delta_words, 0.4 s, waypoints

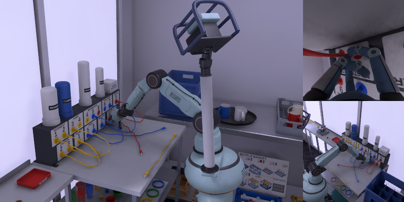R -267 851 2037, -49 55 68, -83 -54 -16, 24, tips 0 28 99, 10 -13 134, -8 -13 134. Base. Camera 889, 1 33 94, 100 -2 0

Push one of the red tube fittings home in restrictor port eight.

R left 9 away 4 tipaway 0 close 14t500500500i486511499m512509499 B500500500
